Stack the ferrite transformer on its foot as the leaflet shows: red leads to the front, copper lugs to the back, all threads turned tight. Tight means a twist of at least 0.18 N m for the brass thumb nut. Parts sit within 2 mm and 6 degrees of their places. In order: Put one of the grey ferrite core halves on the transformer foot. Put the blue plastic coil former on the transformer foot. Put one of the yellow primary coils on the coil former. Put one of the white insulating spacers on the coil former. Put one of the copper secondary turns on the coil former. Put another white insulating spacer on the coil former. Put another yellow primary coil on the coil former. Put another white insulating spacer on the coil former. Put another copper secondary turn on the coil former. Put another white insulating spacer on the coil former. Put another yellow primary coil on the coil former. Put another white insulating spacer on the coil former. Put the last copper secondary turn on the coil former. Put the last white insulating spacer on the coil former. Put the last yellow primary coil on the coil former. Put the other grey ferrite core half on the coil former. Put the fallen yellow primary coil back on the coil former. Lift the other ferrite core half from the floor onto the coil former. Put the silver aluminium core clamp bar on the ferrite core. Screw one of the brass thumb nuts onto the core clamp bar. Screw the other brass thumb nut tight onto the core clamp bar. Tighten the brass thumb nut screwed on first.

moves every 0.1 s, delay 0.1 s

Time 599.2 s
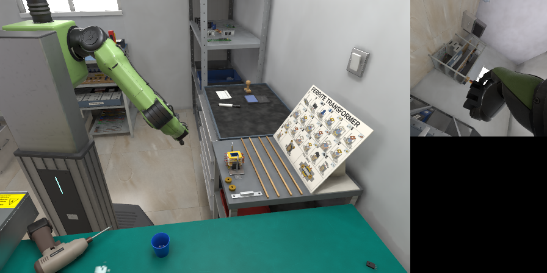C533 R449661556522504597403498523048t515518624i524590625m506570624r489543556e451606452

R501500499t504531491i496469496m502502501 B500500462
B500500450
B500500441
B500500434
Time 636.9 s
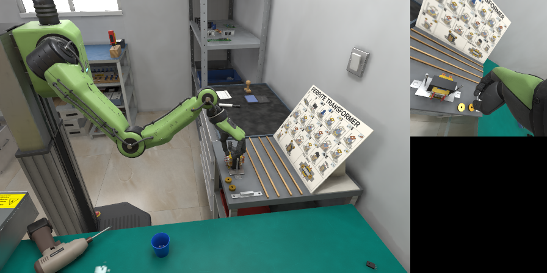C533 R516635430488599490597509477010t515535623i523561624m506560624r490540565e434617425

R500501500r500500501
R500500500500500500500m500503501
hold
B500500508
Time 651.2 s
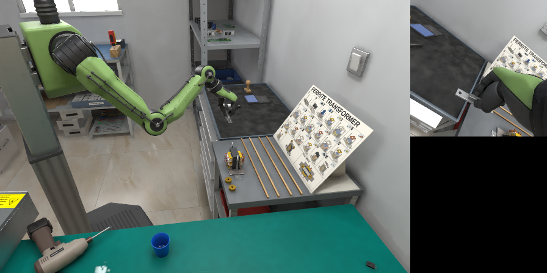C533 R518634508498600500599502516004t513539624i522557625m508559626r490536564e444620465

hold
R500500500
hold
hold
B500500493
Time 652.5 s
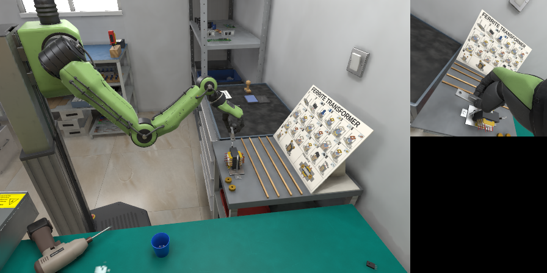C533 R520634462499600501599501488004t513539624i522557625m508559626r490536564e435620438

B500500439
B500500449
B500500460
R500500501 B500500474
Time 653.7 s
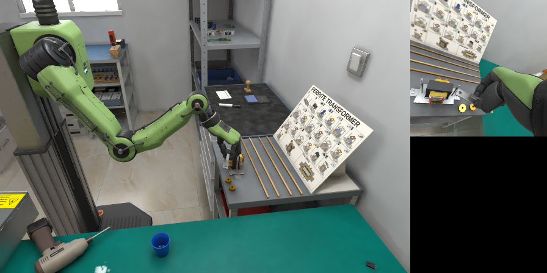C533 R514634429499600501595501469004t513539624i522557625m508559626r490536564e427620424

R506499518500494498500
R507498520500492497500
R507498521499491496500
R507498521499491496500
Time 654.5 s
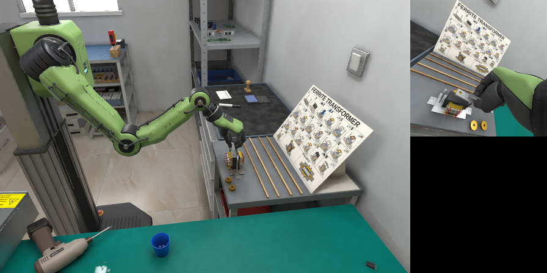C533 R520633445509600500599491493004t513539624i522557625m508559626r490536564e427621435

R506505519499493496500
R505507515500495497500
R503507509500497498500
R501507504
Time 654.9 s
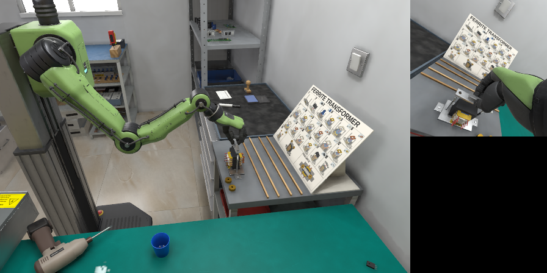C533 R523635452514599501599486502004t513539624i522557625m508559626r490536564e426622439

hold
R500502501
hold
hold
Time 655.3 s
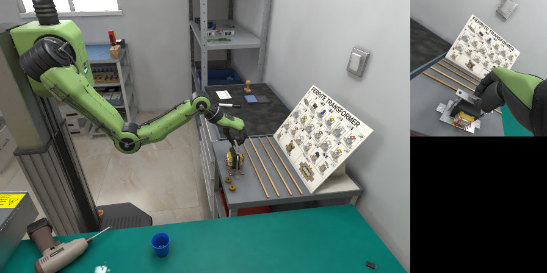C533 R523637453514599501599486503004t513539624i522557625m508559626r490536564e426622439

hold
hold
hold
R499500499
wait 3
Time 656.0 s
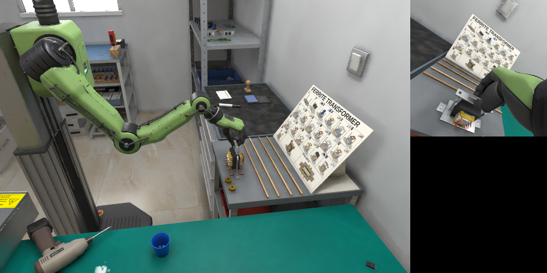C533 R523637452514599501599486503004t513539624i522557625m508559626r490536564e426622439

R500500498499499501500
R500500496498500501500
R500501497499500501500
R500503499
hold
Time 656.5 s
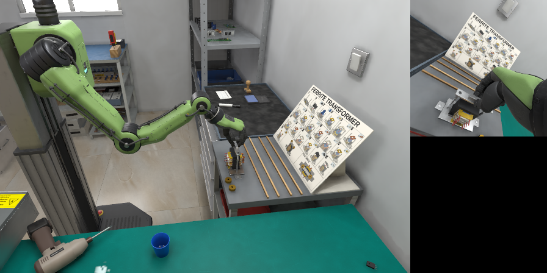C533 R522637451513599499599487503004t513539624i522557625m508559626r490536564e426622438

R499502500
hold
R500501500
hold
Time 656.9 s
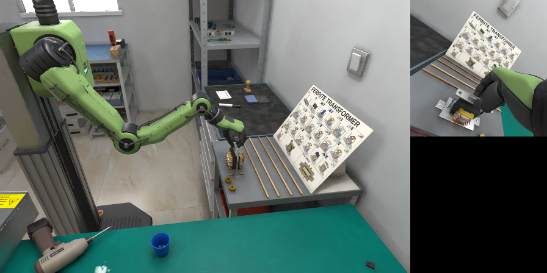C533 R522638451513599499599487503004t513539624i522557625m508559626r490536564e426622438

hold
hold
R500499501
R500499501500500501500
R500500501
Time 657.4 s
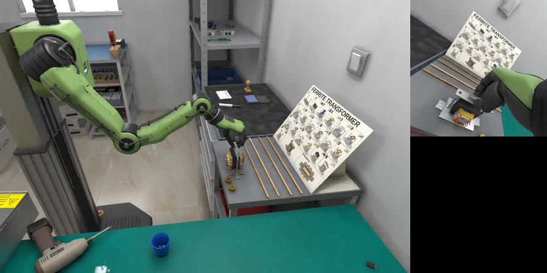C533 R522638451512599499599488503004t513539624i522557625m508559626r490536564e426622438

R500501501
R500502500
R500502500
R500503500
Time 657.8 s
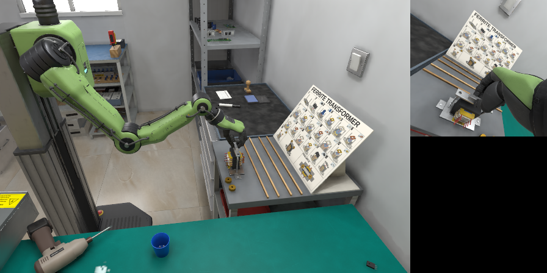C533 R523639451512599499599488503004t513539624i522557625m508559626r490536564e426622438

R500503500
R500502500
hold
hold
R499502500501501500500
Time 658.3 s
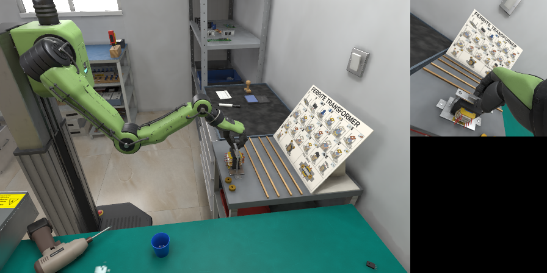C533 R523640451512599499599488503004t513539624i522557625m508559626r490536564e426622438

R499504500
R499505500
R500505500500500499500
R500505500
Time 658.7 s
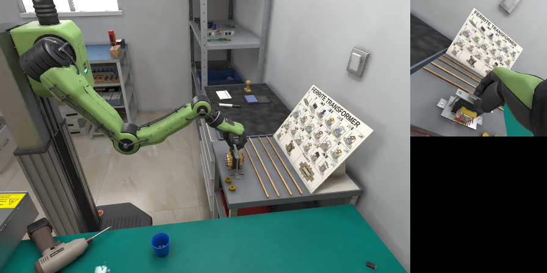C533 R522641451512599500599488502004t513539624i522557625m508559626r490536564e425623438

R500504500
R500503500
hold
hold
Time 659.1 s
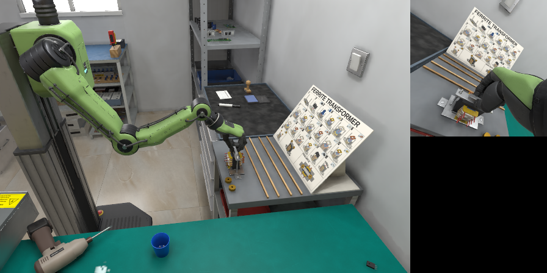C533 R522643451513599500599487502004t513539624i522557625m508559626r490536564e424623438

Rt504520493i499490496m499489495r500498502
Rt501507498i500496499m499496499r500499501
Rt500499500i500501500m500501500r500501499
Rt500498500i499502500m500502500
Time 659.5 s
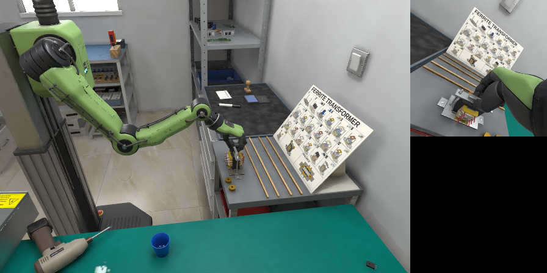C533 R522643451513599500599487502006t513538624i523558626m508559626r490534565e424623438

Rt500497500i499503500m500503500r500501499
Rt500496500i500504500m500504500
Rt501492500i501506500m499504499r500502501
Rt502492500i501503500r500503502
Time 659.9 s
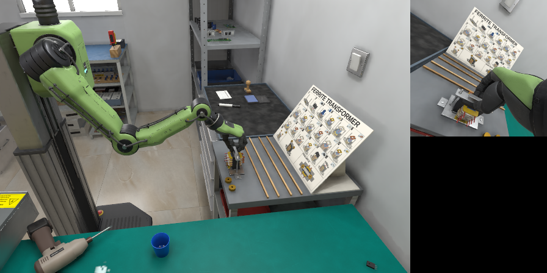C533 R522643451513599500599487502014t513534624i522562625m508563626r490536564e424623438

Rt502496500i501502500r500503502
Rr500502501
R500499500
R500492500t500501500r500501500
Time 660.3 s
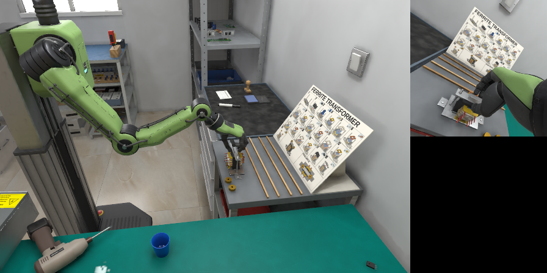C533 R522643451513599500599487502022t515528624i523565625m507565625r490539566e424623438

R500485498500501501500m499499500
R500484493500503502500
R501488488500505502500
R501494490
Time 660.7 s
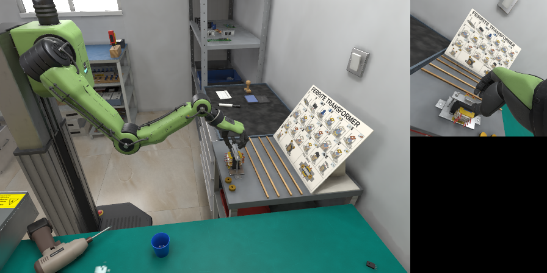C533 R522638449511599500599489499020t515529624i524565625m506564625r490540566e427621437

R500498496
hold
hold
B500500498
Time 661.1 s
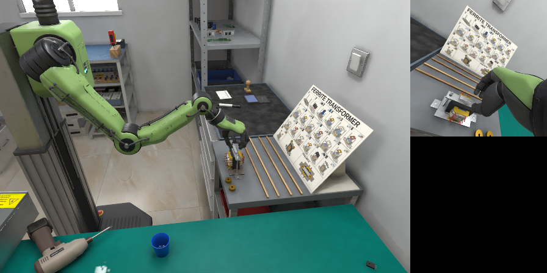C533 R522637448511599500599489498020t515529624i524565625m506564625r490540566e427621436

B500500489
B500500475
R500500499 B500500466
B500500470
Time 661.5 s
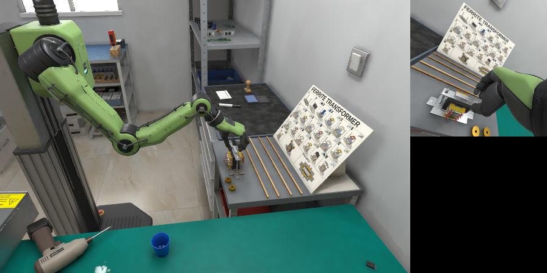C533 R521637439510599499599490493020t515529624i524565625m506564625r490540566e424621431

B500500485
hold
hold
R500500501
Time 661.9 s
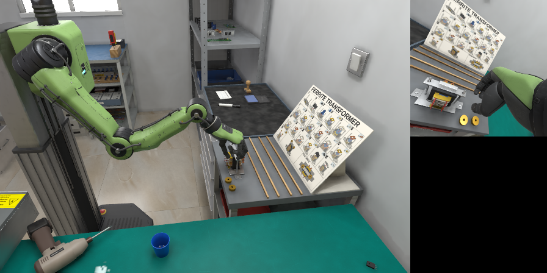C533 R519637432510599499599489489020t515529624i524565625m506564625r490540566e423621429

hold
hold
R500506495500502501500t500493500i500507500m500508500
R500513490500503501500
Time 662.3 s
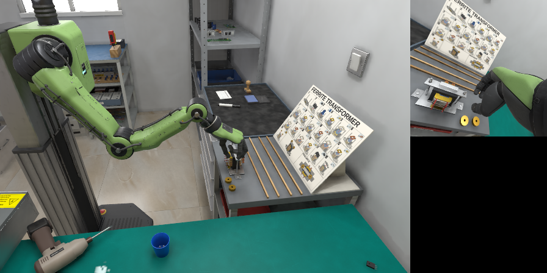C533 R519637432510599499599490489021t515529624i524565625m506564625r490540566e423621429

R499521483501506502500t500494500
R499526477502509504500
R499528475502510504500
R499527476502509503500
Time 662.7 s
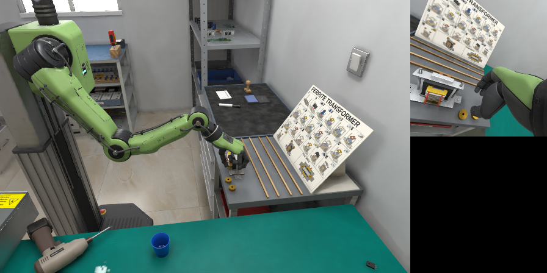C533 R519647425506600500597494478035t515522624i524572626m506572625r490540566e422622425

R499521482501507502500
R499513488500504502500
R499506493
hold
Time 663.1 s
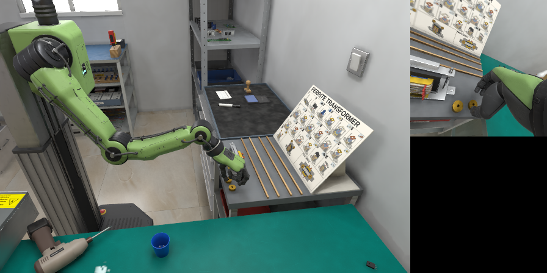C533 R518655418502600501595498470035t515522624i524572626m506572625r490540566e421621422

hold
hold
R500507500
R499514500501500499500
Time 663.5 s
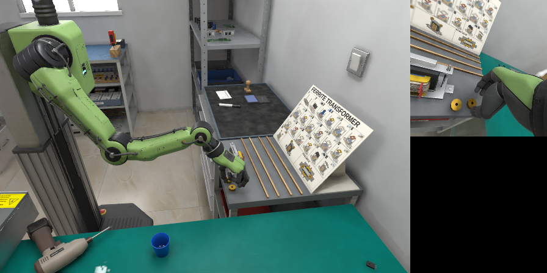C533 R518656417502600501595498470035t515522624i524572626m506572625r490540566e421622422

R499516501
R500514500
R500509500
hold
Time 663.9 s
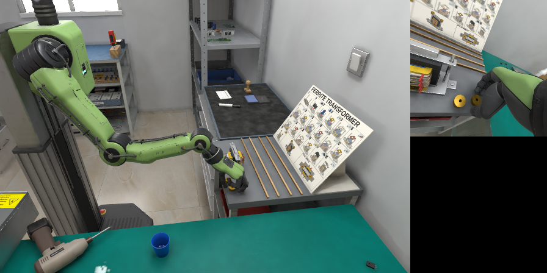C533 R518662417503600502595498470035t515522624i524572626m506572625r490540566e420623422

hold
Rt500504500i500495500m500496500
Rt500505500m500495500
Ri500494500m500495500
Rt500504500i500494500m500495500
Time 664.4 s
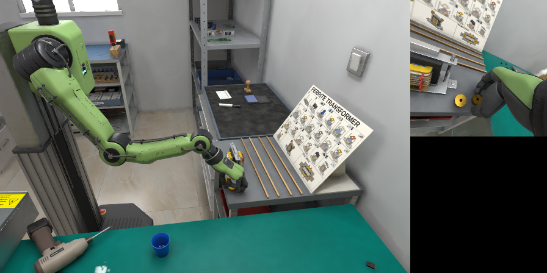C533 R518662418503600502595498470027t515526624i524567626m506568625r490540566e420623422

Rt500503500i500494500m500495500
Rt500504500i500494500m500495500
Rt500499500i500499500m500495500
Ri500500499m500495500
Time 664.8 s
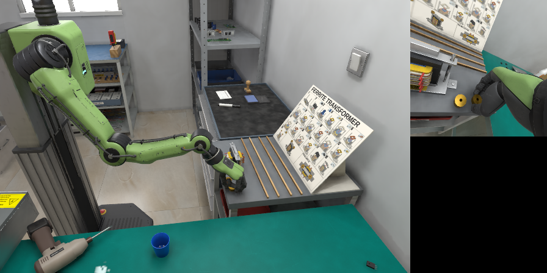C533 R518662418503600502595497470020t515528625i524562626m506563626r490540566e420623422

Rt501504499i499495499m500499499
Rt501512497i499492498m500498498r500500498
Rt501513497m500498498r500500497
Rt501513497i499493498m500496498r500500497
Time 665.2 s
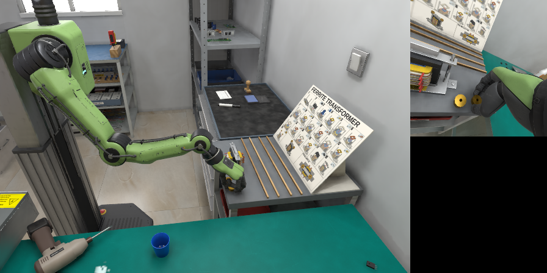C533 R518662417503600502595498470018t514528624i524561626m506561625r490540565e420623422

Rt502513497i499492498r500500497
Rt502514497r500500497
Rm500495498r500500497
Ri498491497r500498500
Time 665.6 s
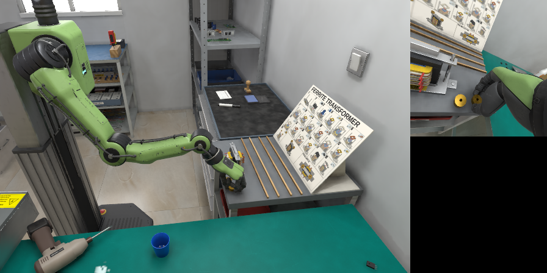C533 R518662417503600502595497470018t514529624i525561626m506561625r490540561e420623422

hold
hold
Rr500499502
Ri498492497r500499502
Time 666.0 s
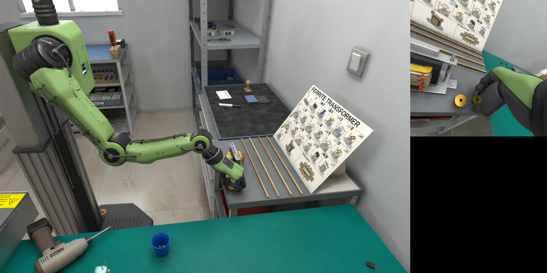C533 R518662418503600502595497470018t514528624i524561626m506561625r490537562e420623422

Rr500499501
hold
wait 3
R500495500
R500490500
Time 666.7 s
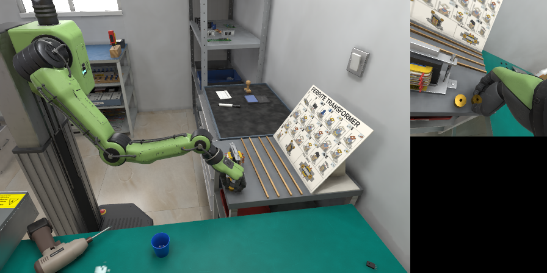C533 R518662418503600502595498470018t514528624i524561626m506561625r490537563e420623422

R500488500500501500500
R500489500
R500493500
hold
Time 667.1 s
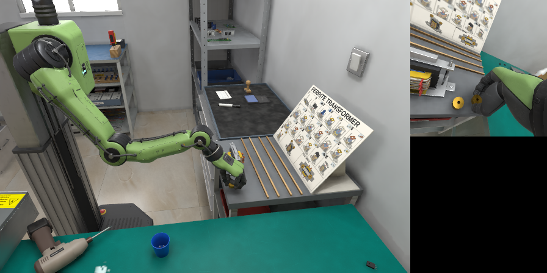C533 R518657417503600502595498469018t514528624i524561626m506561625r490537563e420622422

R500499501
hold
hold
R500496500e500496500
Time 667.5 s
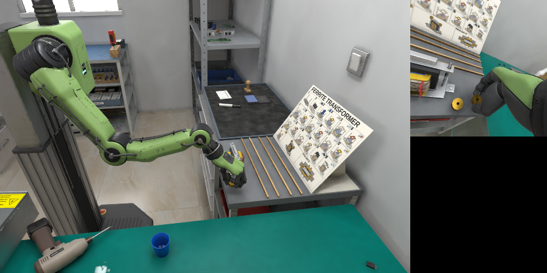C533 R518657418503600502595498469018t514528624i524561626m506561625r490537563e420622422

R500490500e500489500
R500482500e500482500
R500476500e501479500
R500473500e501478500
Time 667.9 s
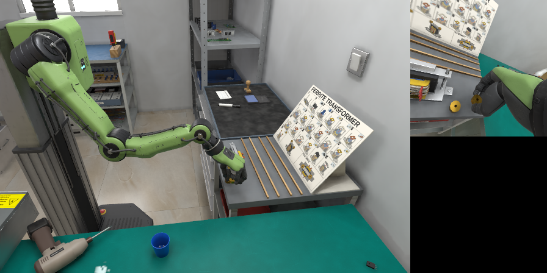C533 R518650418503600502595498469018t514528624i524561626m506561625r490537563e421615422

R500475500e501478500
R500478500e500479500
R500480500e500480500
R500480500e500480500
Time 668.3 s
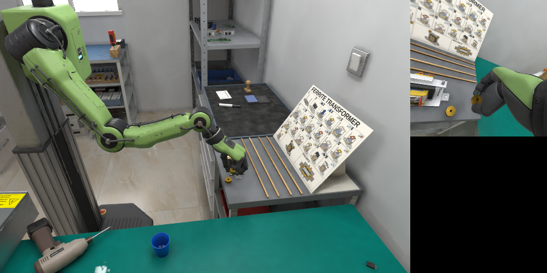C533 R518640418503600502595498469018t514528624i524561626m506561625r490537563e421606422

R500480500e500480500
R500480500e500480500
R500480500e500480500
R500481501e500480500
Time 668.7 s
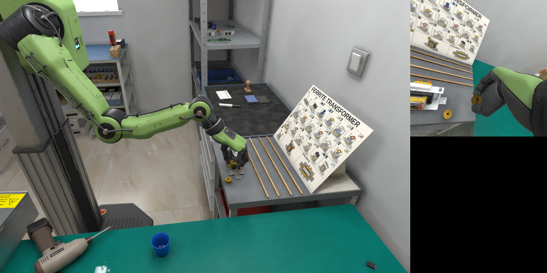C533 R518631417503600502595498469018t514528624i524561626m506561625r490537563e421597422

R500485501e499480501
R499492500e499487500
R499498500
hold
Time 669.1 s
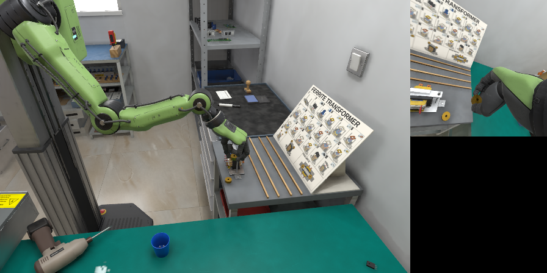C533 R518627418503600502595498469018t514528624i524561626m506561625r490537563e420592422

hold
hold
R502501508500498500500
R505504518501495500500
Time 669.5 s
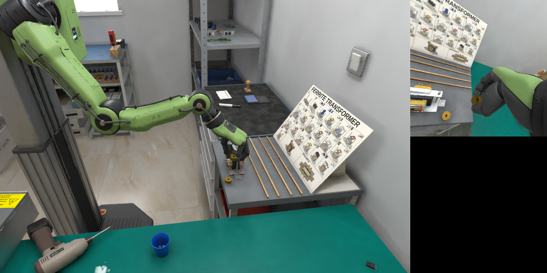C533 R518627419503600502595498470018t514528624i524561626m506561625r490537563e421592423

R509507529501492501500
R511510537500489500500
R511514539500488500500
R510515535500489500500
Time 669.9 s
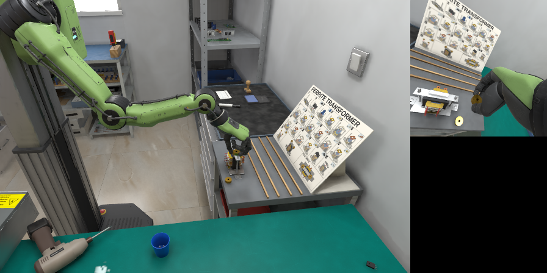C533 R522632433502600503599499485018t514528624i524561626m506561625r490537563e424591431

R507513523500493499500
R503511511500497499500
R500507504
R500504502500499500500
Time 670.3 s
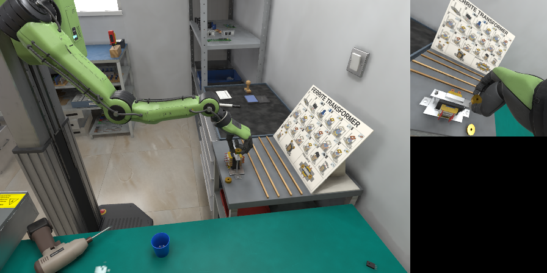C533 R524637439502600503600498491018t514528624i524561626m506561625r490537563e426590434

hold
hold
R500500501
hold
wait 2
